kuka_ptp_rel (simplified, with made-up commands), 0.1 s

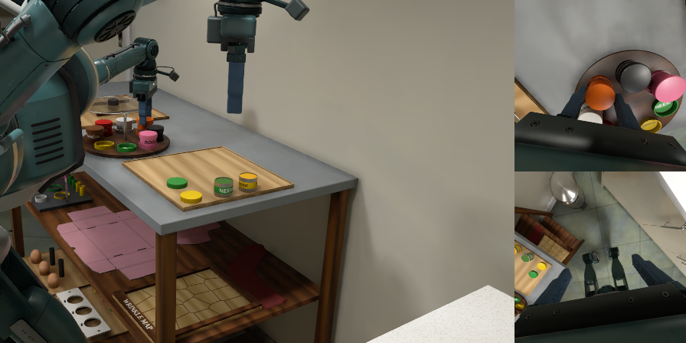R joints 135 19 -103 84 -48 98 -117, 413 -55 1168, 0 0 -100, 0 -100 0, 110. L joints -34 72 67 47 56 -101 -66, 138 798 884, -1 0 -100, -8 -100 0, 51. Torso joints 340. Base. Camera 419 -917 1368, 4 94 -35, 100 -2 6

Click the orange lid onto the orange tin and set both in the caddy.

L: PTP_REL {A1 0.19, A2 -0.18, A3 -0.51, A4 -0.03, A5 0.14, A6 0.37, A7 0.04}
L: GRIP(39.5)
